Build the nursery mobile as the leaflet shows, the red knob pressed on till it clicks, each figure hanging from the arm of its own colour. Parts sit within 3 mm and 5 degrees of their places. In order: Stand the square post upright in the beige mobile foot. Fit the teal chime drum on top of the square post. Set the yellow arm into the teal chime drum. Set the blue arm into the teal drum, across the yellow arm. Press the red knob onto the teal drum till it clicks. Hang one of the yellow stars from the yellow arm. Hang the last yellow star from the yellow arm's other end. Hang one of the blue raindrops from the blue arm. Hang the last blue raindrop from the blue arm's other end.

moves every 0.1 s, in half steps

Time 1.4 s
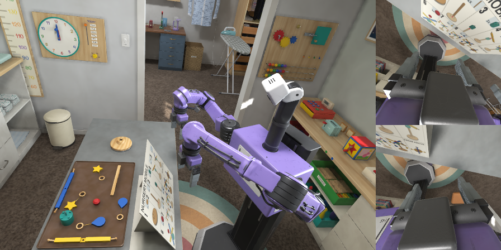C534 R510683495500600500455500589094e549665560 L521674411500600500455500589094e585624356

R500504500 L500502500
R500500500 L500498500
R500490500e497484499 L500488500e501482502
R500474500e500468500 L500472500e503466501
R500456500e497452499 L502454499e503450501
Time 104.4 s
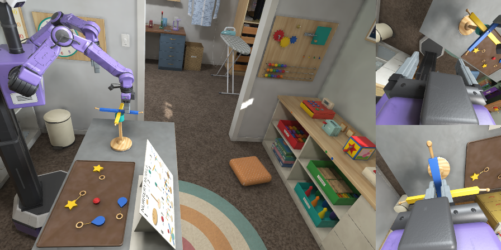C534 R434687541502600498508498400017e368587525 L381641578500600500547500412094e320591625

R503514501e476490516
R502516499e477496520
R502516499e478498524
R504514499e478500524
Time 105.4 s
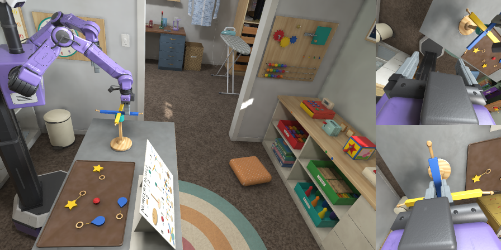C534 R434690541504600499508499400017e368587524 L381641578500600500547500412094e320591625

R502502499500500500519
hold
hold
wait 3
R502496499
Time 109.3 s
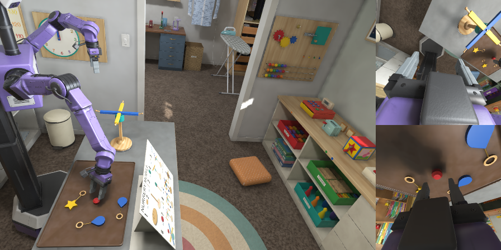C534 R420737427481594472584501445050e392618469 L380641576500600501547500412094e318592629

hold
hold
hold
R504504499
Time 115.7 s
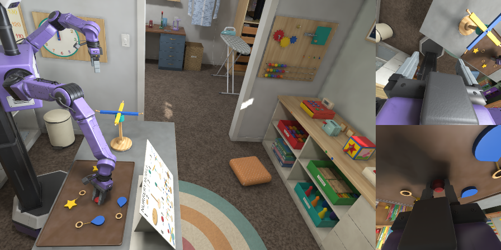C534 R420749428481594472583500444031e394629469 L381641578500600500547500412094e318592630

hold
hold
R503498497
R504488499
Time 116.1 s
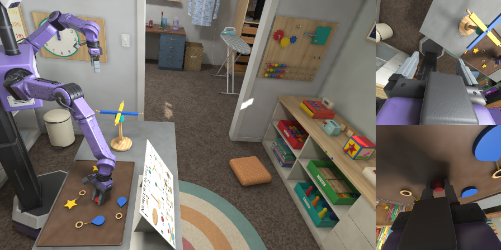C534 R420748428481594472583500444031e394629469 L381641578500600500547500412094e318592630

R503470501
R504450505500502500500
R502426514500506500500
R503404524502512499500
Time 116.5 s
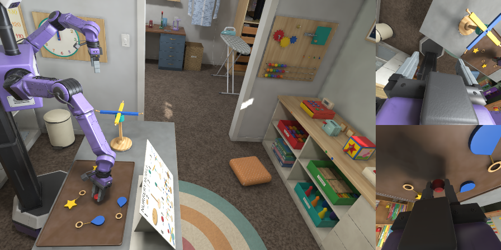C534 R420742429481594473583500444031e393622469 L381641578500600500547500412094e318592630

R502384539501520497500
R505370555503528497500
R504362572503536495500
R503358585505540494500
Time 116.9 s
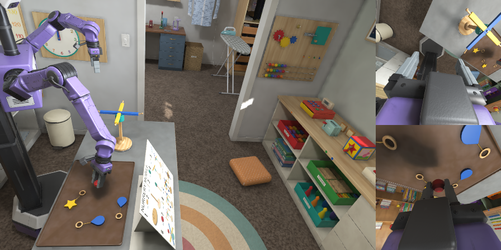C534 R420723436480595476575499434031e389606474 L381641577500600500547500412094e318592630

R503362597505544494500
R504368608505546496500
R503378618505548496500
R506386626506550498500
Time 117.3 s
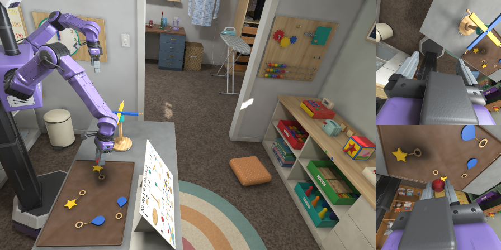C534 R420701452479596483558498418031e380591483 L381641578500600500547500412094e318592630

R504398635506552498500
R506408641506554498500
R504420647504554501500
R505432651504556501500
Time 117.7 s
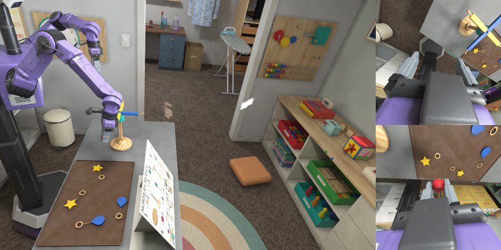C534 R421685474478597490533498406031e373582493 L381641579500600500547500412094e318592628

R504444656505556503500
R505456658505558503500
R503466658508560504500
R504478660508564506500
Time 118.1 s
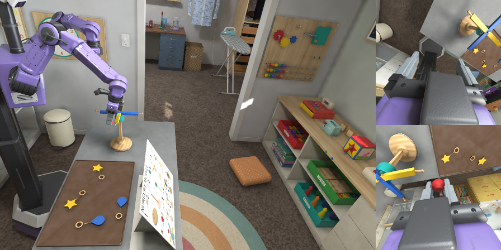C534 R421676499476597498504499400031e368579502 L381641579500600499547499412094e319591625

R504488668507568508500
R505496677505570511500
R503502673504568511500
R503508658504564511500
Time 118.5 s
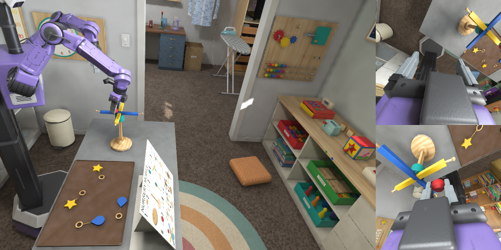C534 R421674523474596510468501405031e367581511 L380641577500600500547500412094e319591625

R503512625503554510500
R504512589502540508500
R504510547504526505500
hold
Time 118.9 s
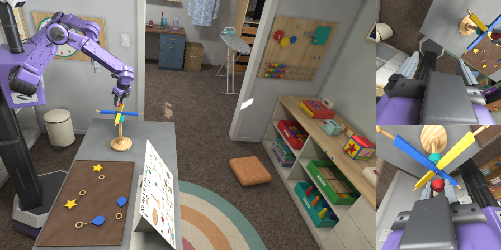C534 R421675541473595517446500416031e368583516 L381641579500600500547500412094e320591625

hold
hold
hold
hold
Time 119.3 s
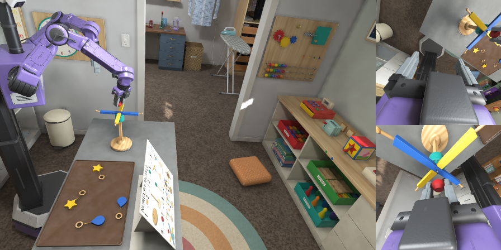C534 R421676541473594519444501417031e368583516 L381641578500600500547500412094e320591625

hold
hold
hold
hold
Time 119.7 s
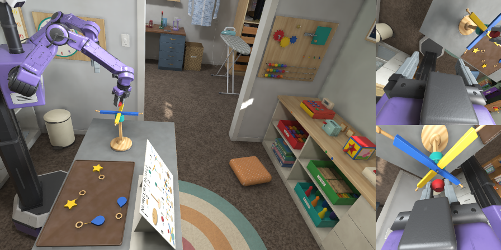C534 R421676541473594519444501417031e368583516 L381641578500600500547500412094e320591625

hold
hold
hold
R504510499
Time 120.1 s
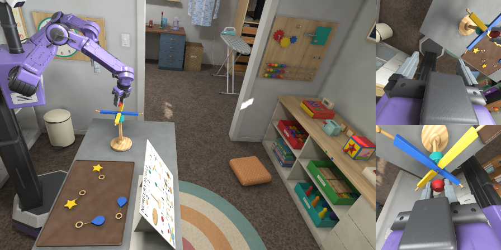C534 R421676541473594519444501417031e368583516 L381641578500600500547500412094e320591625

R503516497e480500531
R505530496
R505536494
R505538496
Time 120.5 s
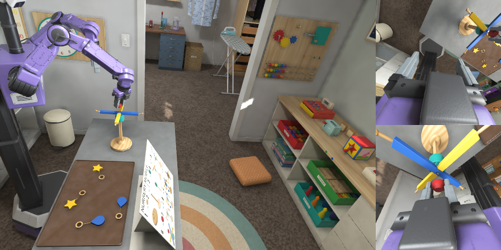C534 R421679541473594519444501417031e369584517 L381641578500600500547500412094e320591625

R505532496
R503522497
R503512497
hold
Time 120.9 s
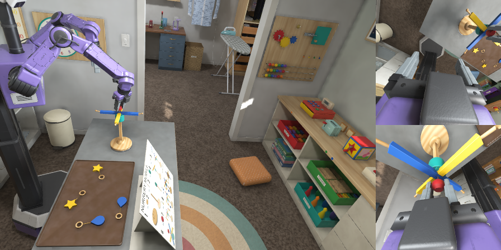C534 R422683541473594519444501417031e371586518 L381641578500600500547500412094e320591625

hold
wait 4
R502504499
R504506499
R504510499
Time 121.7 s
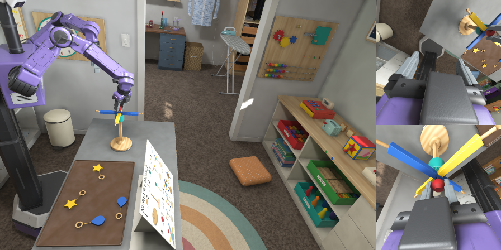C534 R422683540473594519444501417031e371586518 L381641578500600500547500412094e320591625

R504512499
R504514499
R502512499
R502510499
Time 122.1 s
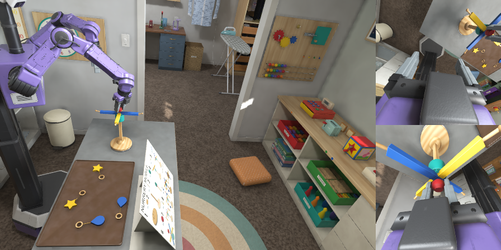C534 R422685540473594519444501417031e371586518 L381641578500600500547500412094e320591625

hold
hold
R504504499
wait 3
R502506499
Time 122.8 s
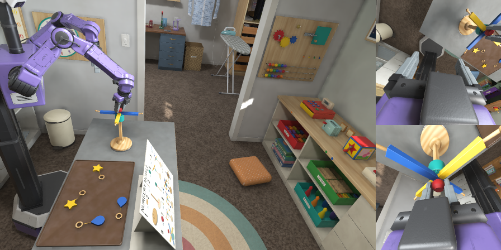C534 R422685540473594519444501417031e372587518 L381641578500600500547500412094e320591625

R502508499
R502514499
R504518499
R504522499
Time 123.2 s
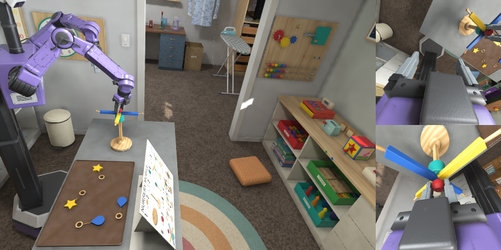C534 R422686540473594519444501417031e372587518 L380641578500600500547500412094e320591625

R504526499
R504530499
R504530499
hold
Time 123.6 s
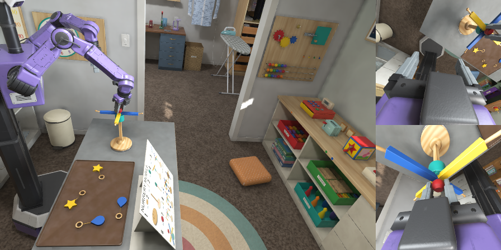C534 R422686540474594519444501417031e373588518 L380641578501600500547500412094e320591625

R504530499
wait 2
R504526499
R502520499
R504512499
R502502499
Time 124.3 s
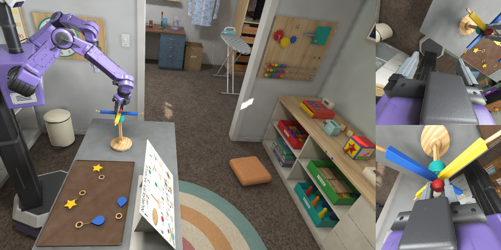C534 R422686540473594519444501417031e373588518 L380641578500600500547500412094e320591625

R504498499
R502494499
R502492499
hold
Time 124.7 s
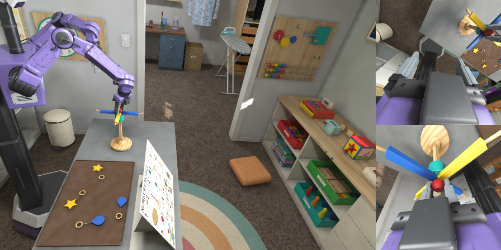C534 R422685540473594519444501417031e372587518 L381641578500600500547500412094e320591625

hold
hold
R504502499
hold
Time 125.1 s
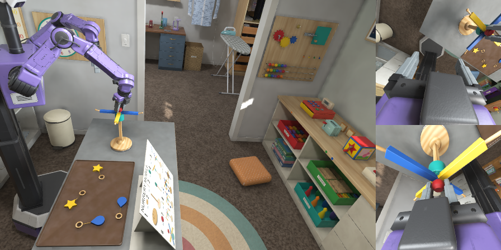C534 R422685540473594519444501417031e372587518 L381641578500600500547500412094e320591625

hold
hold
R502504499
R504506499
R504508499
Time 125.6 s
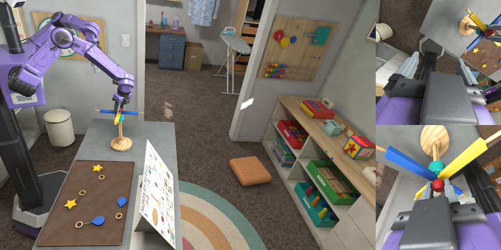C534 R422685540473594519444501417031e372587518 L381641578500600500547500412094e320591625

R504508499
hold
R502506499
hold
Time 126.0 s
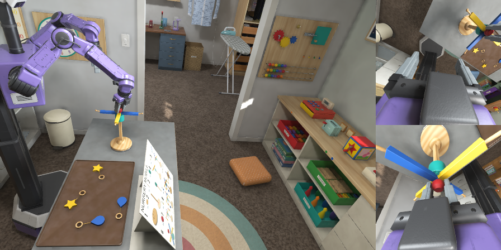C534 R422686540473594519444501417031e372587518 L381641578500600500547500412094e320591625

hold
hold
R502502499500500500519
hold
hold
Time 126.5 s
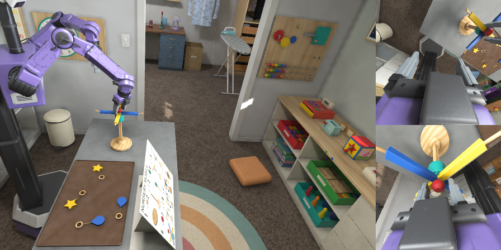C534 R422686540473594519444501417050e372587518 L381641578500600500547500412094e320591625

hold
R504502499
hold
hold
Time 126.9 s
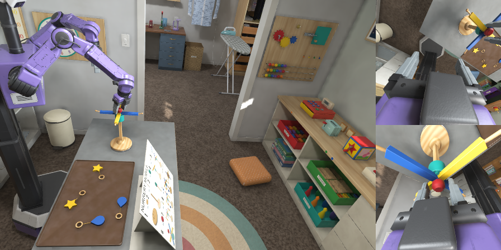C534 R422686540473595519444501417050e372587518 L381641578500600500547500412094e320591625

hold
R504496499
R506486498
R509470495
